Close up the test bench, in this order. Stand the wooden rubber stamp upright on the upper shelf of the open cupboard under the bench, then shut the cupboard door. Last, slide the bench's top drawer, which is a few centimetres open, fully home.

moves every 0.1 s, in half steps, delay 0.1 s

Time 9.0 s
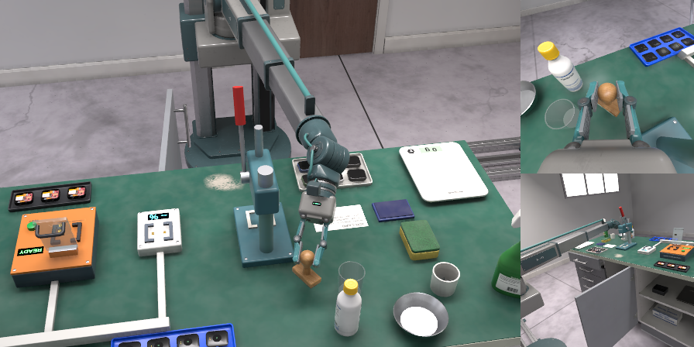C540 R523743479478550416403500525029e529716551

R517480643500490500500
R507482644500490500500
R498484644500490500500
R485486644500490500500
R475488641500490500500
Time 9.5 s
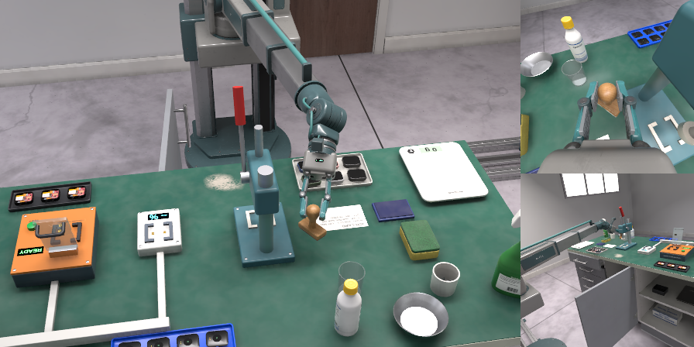C540 R527739509484550415402500518029e529713581

R465490640500490500500
R455494637500490500500
R443498633502490501500
R435500631502490501500
R426500626500490500500
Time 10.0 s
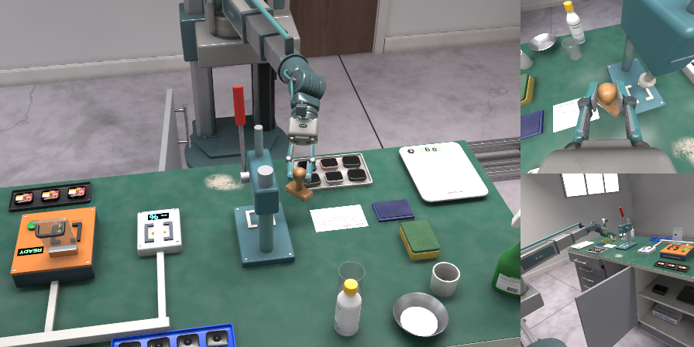C540 R519737537490550414401500511029e518711610

R420502621500490500500
R412506614500488500500
R406508609500488500500
R397510604500488500500
R394512598500490500500
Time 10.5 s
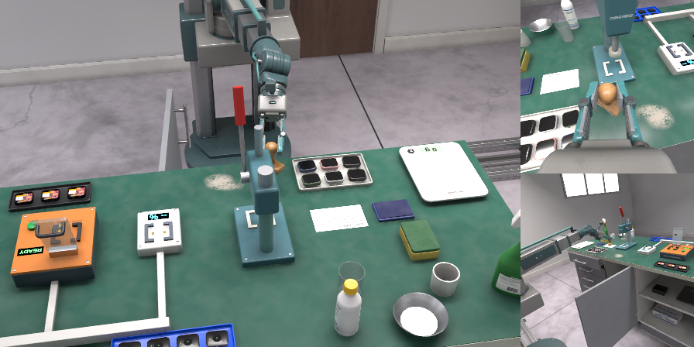C540 R503738562497550413400500503029e499712636

R387514590500490500500
R382516582500490500500
R378518573500488500500
R372520566500488500500
R369520555500488500500
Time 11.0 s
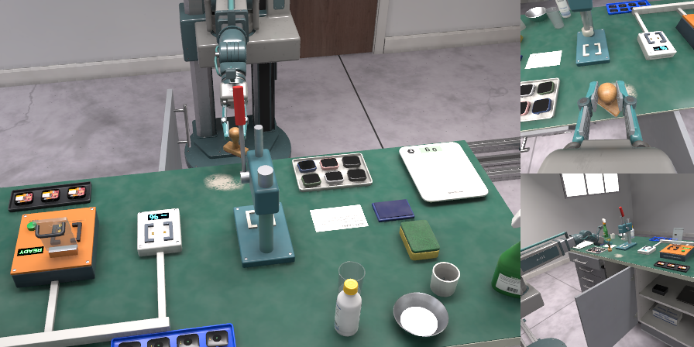C540 R479741581504550413400500495029e476715655

R365522546500488500500
R363524536502488501500
R361526528502490501500
R358528520502490501500
R357528513500490500500
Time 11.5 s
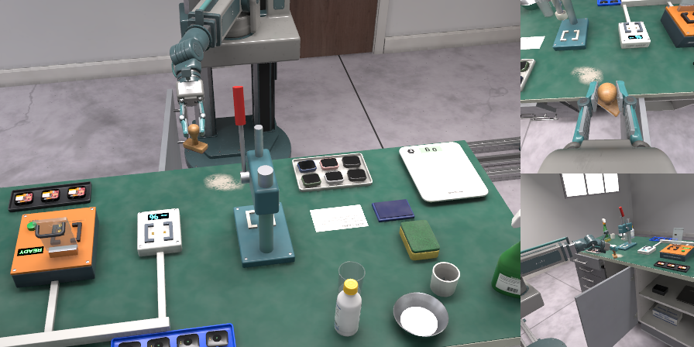C540 R451745590512550414401500486029e450719663

R358530504499490502500
R358532499499490502500
R360536496500490500500
R360540496500490500500
R362546495500490500500
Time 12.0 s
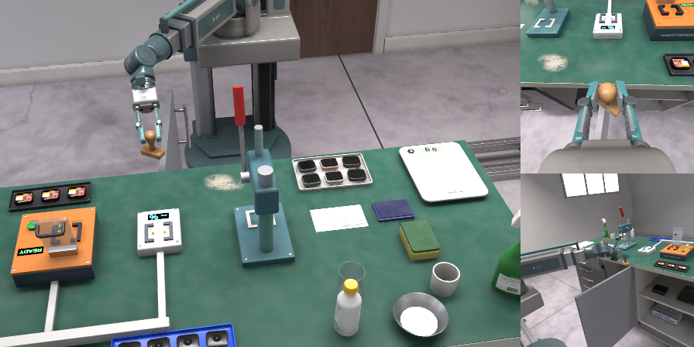C540 R422752592519550415402500479029e423724662

R363552493500490500500
R368560493502490501500
R370566493502490501500
R375574493502490501500
R380582491500490500500
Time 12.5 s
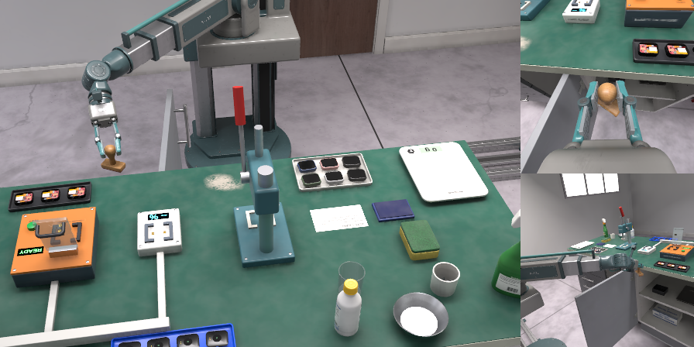C540 R394763590525550417404500471029e395733657

R387592490500492500500
R396600490500492500500
R405610491500492500500
R415618489502492501500
R425624483502494501500
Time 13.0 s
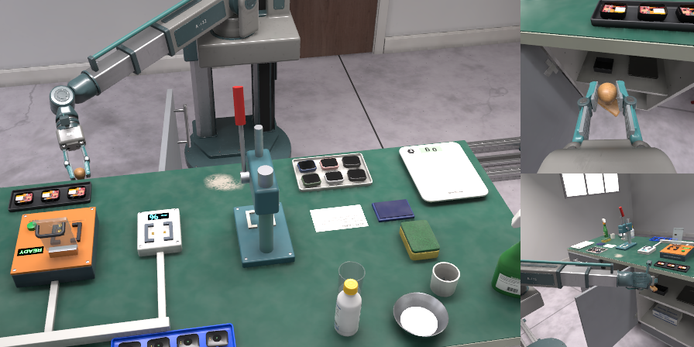C540 R371782589531550419406500465029e371750652

R437626474502494501500
R447626459
R457622441500496500500
R473608422500496500500
R488592408
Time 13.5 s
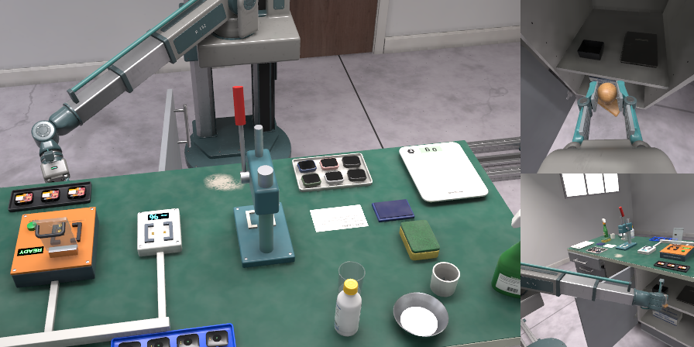C540 R358808582534550420408500461029e356773644

R503574395502496501500
R516556389
R522540394
R525526409
R518512440
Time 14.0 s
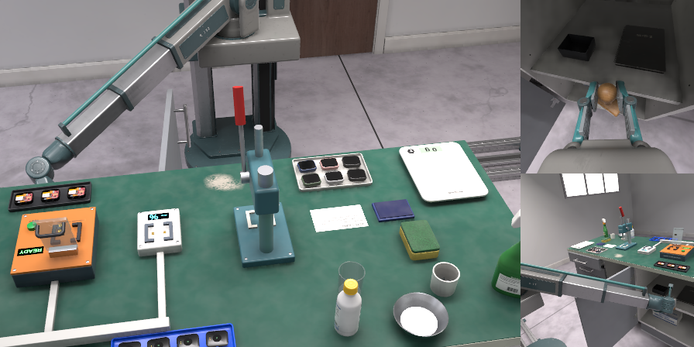C540 R358823561536550422409500458029e354787623

hold
R503500490
hold
hold
R509504478
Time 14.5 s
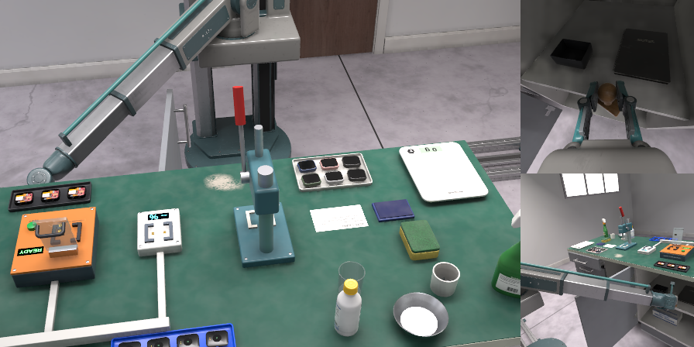C540 R361825553536550421409500459029e355788616

R518506453
R528510431
R529512427
R524516442
R516522461
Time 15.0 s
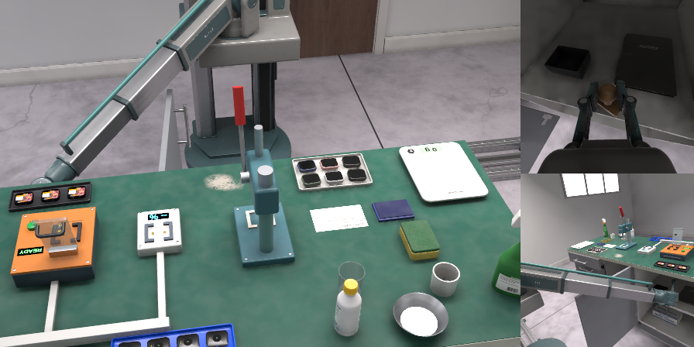C540 R365826543536551422409500459029e358790608

R509526480
R503526490
R502518496
R501510498500500500525
R500502500
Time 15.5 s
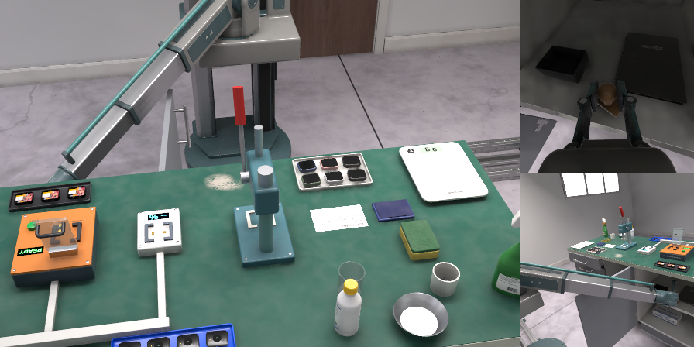C540 R366831539536550421409500459029e360794603

R500500500500500500500
hold
hold
hold
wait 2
R489494526
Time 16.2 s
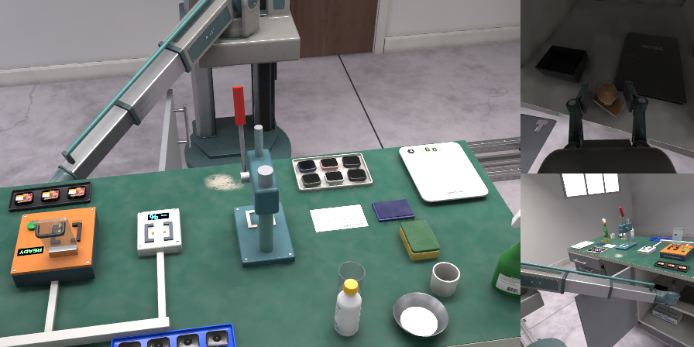C540 R366831539536550421409500459054e360794603

R476486553
R463474587
R456464608500502500460
R459454621502506501460
R464444624504508502460
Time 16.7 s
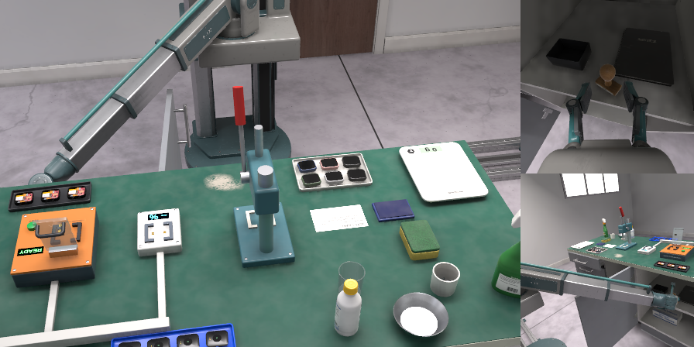C540 R360826553535550421409500459054e356791614

R479432620505514503460
R497422614508518502460
R518410598512526504471
R541398581514530503500
R559392559516534504500
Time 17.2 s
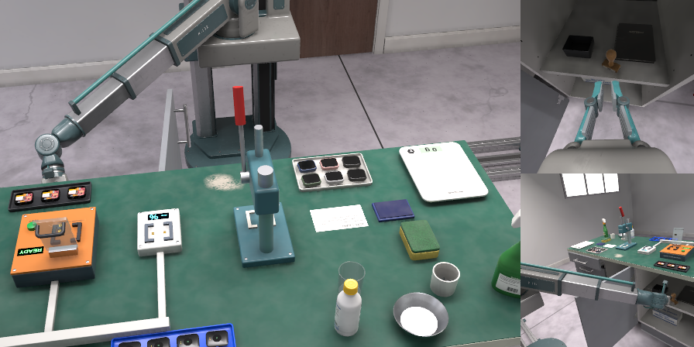C540 R359811576524555420404500471009e359775638

R574390544516536504500
R584394533516538504500
R588396531515540501500
R593398529513540500500
R597400531513538500500
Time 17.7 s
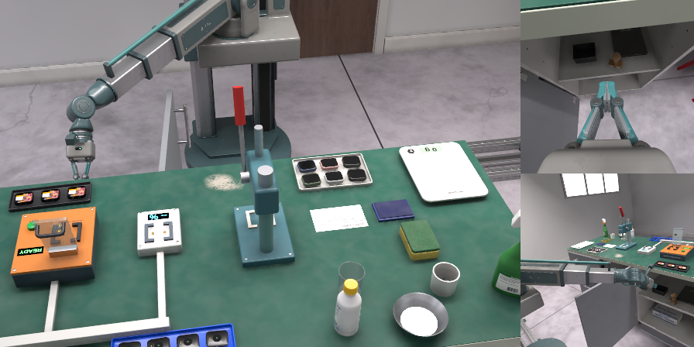C540 R374789585502565424400500497000e385751648

R601406531512538499500
R605412533513538498500
R611420534511540497500
R616428534508538498500
R621440537505538498500
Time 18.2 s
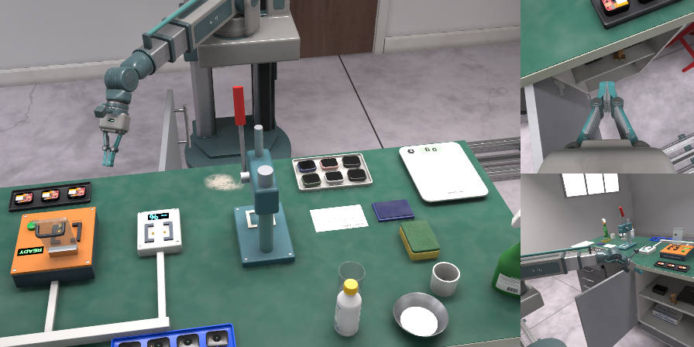C540 R396770592483572432403500524000e414731652

R625450537503536499500
R631466540501534498500
R632482541498532499500
R631504542497532501500
R628524545496534503500
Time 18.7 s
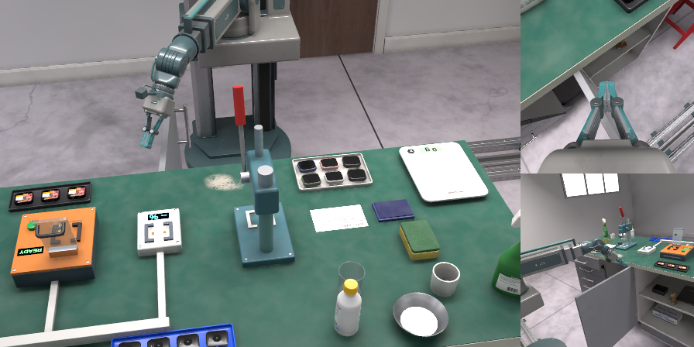C540 R423762600468573440412500547000e445722658

R616550550497536501500
R599574552497538501500
R574598553498538499500
R552614552500538500500
R524622549501534498500
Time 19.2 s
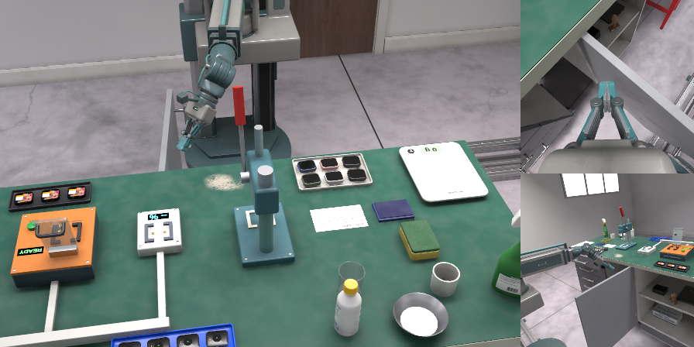C540 R444775610452571449427500568000e470731664

R502620544501530498500
R473600533501522498500
R453576525501514498500
R442548515
R443528509502500496500
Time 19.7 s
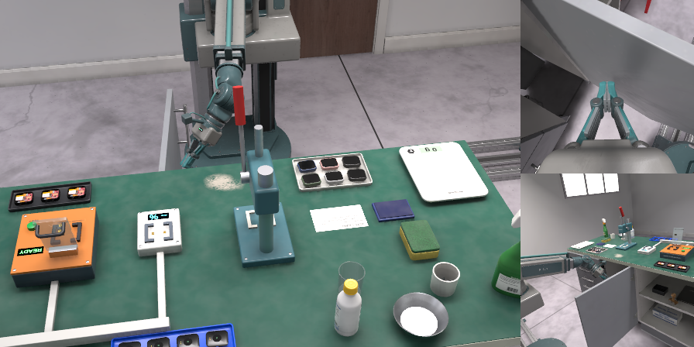C540 R441796618444571458440500580000e474749666

R449512502502496496500
R451504499504492497500
R444500495504486497500
R430500490504482497500
R423500487504478497500
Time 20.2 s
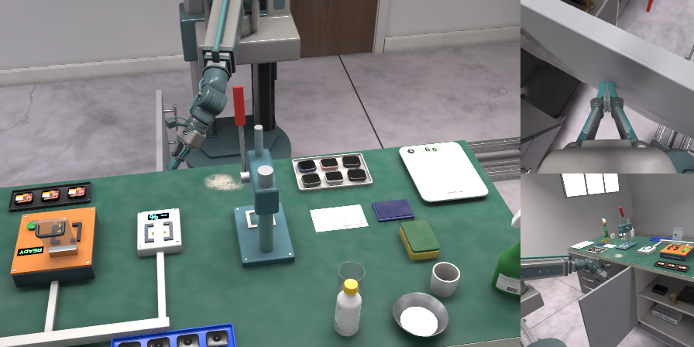C540 R430799618448573457436500577000e464751667

R423500484504476497500
R424500478504476497500
R424500473501476498500
R426498465500476500500
R428498462500476500500
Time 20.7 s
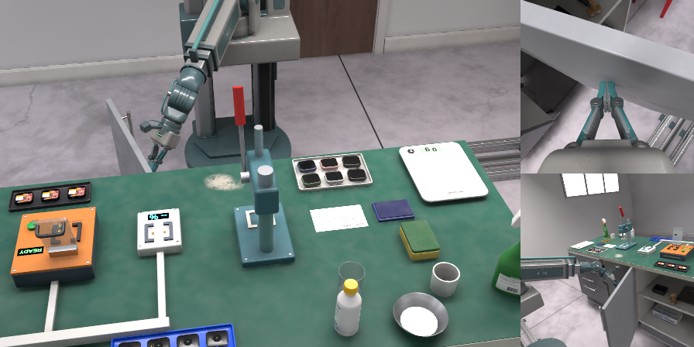C540 R414799614458575450424500565000e447750666

R430498456499476502500
R434500454499476502500
R437502448496476503500
R441502444496476503500
R446502440494476503500
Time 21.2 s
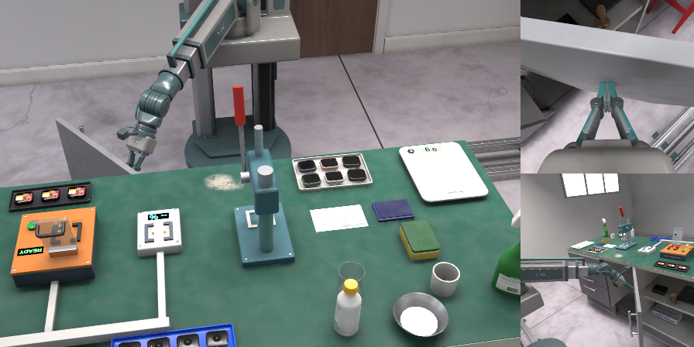C540 R400799604467575443414500550000e431751660

R450500435494476503500
R454500433491474504500
R458500430491474504500
R463500428489476503500
R469502430489476503500
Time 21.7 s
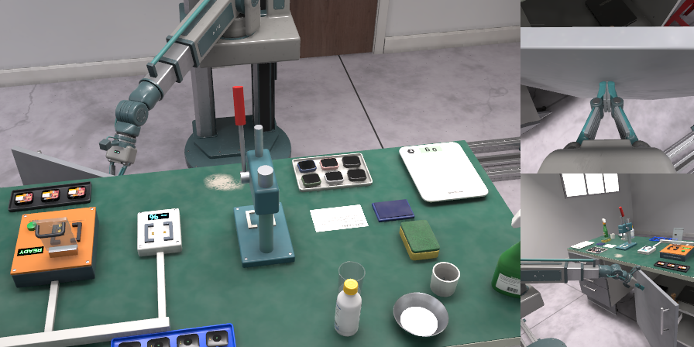C540 R391799591476571434406500534000e417753651

R476502433489478503500
R483502439489480503500
R487502443489482503500
R491500448487482502500
R493500453489484503500
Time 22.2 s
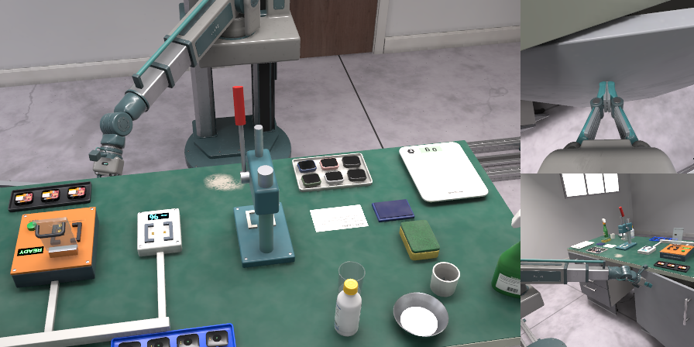C540 R386799577485565426402500520000e407757642

R496500457490486502500
R498502461490488502500
R500502462491488500500
R501502464493490501500
R503500468493492501500
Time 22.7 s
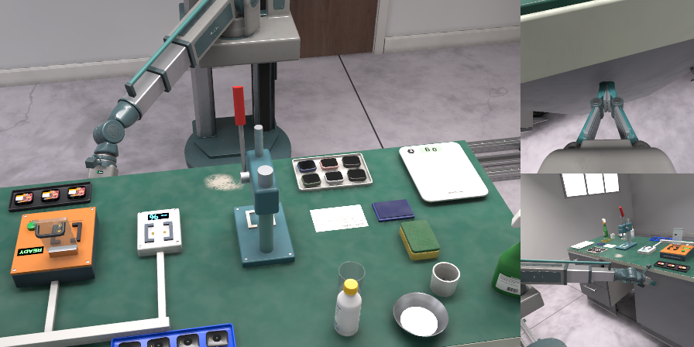C540 R386800569492560420401500510000e403760636

R502500479
hold
hold
hold
R511500517503500499500
R527498544507500499500
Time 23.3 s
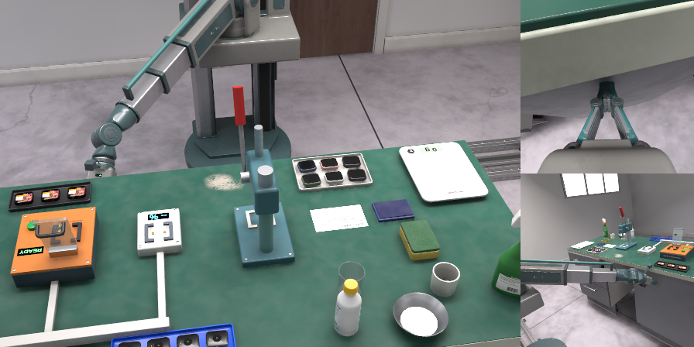C540 R386800566494558419400500507000e401761634

R556498575512498499500
R580498592514498499500
R603498588514498499500
R619500574514498499500
R631500556512498499500
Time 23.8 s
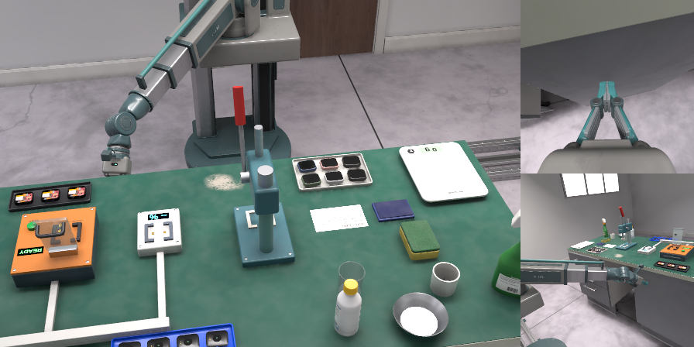C540 R397799580495563423400500506000e412758645

R639500542509496500500
R642500532507496499500
R643500526507496499500
R643500526505496498500
R643498526503494499500
